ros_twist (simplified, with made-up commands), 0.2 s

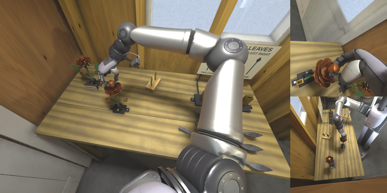R 493 -98 1074, 0 0 -100, 17 99 0, 18, tips 13 23 104, 19 54 106, 5 53 105, -8 36 47. Base. Head -31 53. Camera 115 -40 1443, 52 -31 -80, -51 -86 0

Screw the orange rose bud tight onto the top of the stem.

twist: {linear: {x: -0.002, y: -0.004, z: -0.016}, angular: {x: 0.00, y: 0.00, z: 0.00}}
gripper: {position: 0.002}
thumb: {thumb_x: 0.000, thumb_y: 0.000, thumb_z: 0.000}
index: {index_x: 0.000, index_y: 0.000, index_z: 0.000}
middle: {middle_x: 0.000, middle_y: 0.000, middle_z: 0.000}
ring: {ring_x: 0.000, ring_y: 0.000, ring_z: 0.000}
cmd_vel: {linear: {x: 0.000, y: 0.000}, angular: {z: 0.00}}
head: {pan: 0.00, tilt: 0.00}
